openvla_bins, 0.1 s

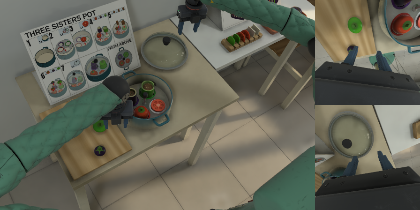R 128 -316 1373, -10 55 83, 95 -20 24, 58. L -146 68 1144, -10 54 84, 99 -4 15, 54. Base. Camera 1917, 10 -55 -83

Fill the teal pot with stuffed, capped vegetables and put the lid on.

128 128 128 128 128 128 135 118 138 125 128 128 128 125 128 128 128
